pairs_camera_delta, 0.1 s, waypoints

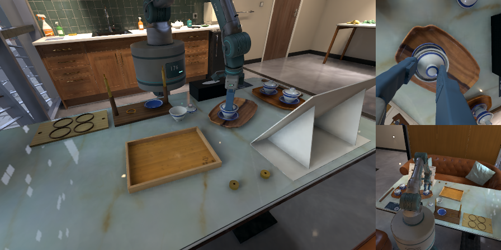R 191 -109 783, 9 69 72, 24 -71 66, 45. Base. Camera 1187, -3 -83 -56

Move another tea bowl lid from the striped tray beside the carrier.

position x=+0 y=-1 z=+0 rotation rx=+0.3 ry=+0.2 rz=-0.3 grip=-37 | base forward=+0 left=-1 turn_left=+0.0
